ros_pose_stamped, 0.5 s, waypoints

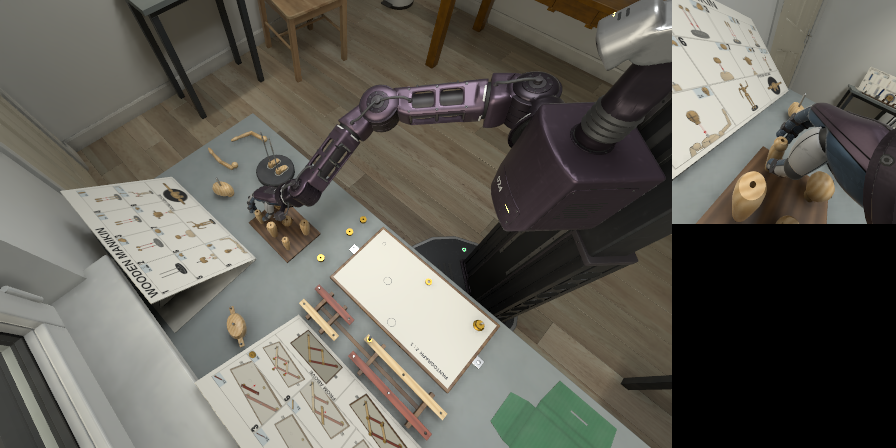R 701 -105 781, 38 18 -91, 76 -62 20, 30, tips 13 18 104, 20 61 106, 5 61 105, -8 34 56, -18 33 50. Base. Camera 480 363 1606, 0 -46 -89, -100 3 -2
pose: {position: {x: 0.7007, y: -0.1049, z: 0.7807}, orientation: {x: 0.873, y: 0.438, z: 0.216, w: 0.004}}
gripper: {position: 0.0301}
thumb: {thumb_x: 0.0126, thumb_y: 0.0182, thumb_z: 0.1044}
index: {index_x: 0.0198, index_y: 0.0608, index_z: 0.1056}
middle: {middle_x: 0.0048, middle_y: 0.0611, middle_z: 0.1054}
ring: {ring_x: -0.0082, ring_y: 0.0342, ring_z: 0.0557}
little: {little_x: -0.0177, little_y: 0.0332, little_z: 0.0497}
base: {forward: 0.0000, left: 0.0000, turn_left: 0.000}

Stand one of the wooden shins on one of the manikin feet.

pose: {position: {x: 0.7005, y: -0.1050, z: 0.7744}, orientation: {x: 0.873, y: 0.438, z: 0.217, w: 0.004}}
gripper: {position: 0.0199}
thumb: {thumb_x: 0.0126, thumb_y: 0.0232, thumb_z: 0.1044}
index: {index_x: 0.0198, index_y: 0.0548, index_z: 0.1056}
middle: {middle_x: 0.0048, middle_y: 0.0561, middle_z: 0.1054}
ring: {ring_x: -0.0083, ring_y: 0.0344, ring_z: 0.0558}
little: {little_x: -0.0179, little_y: 0.0332, little_z: 0.0493}
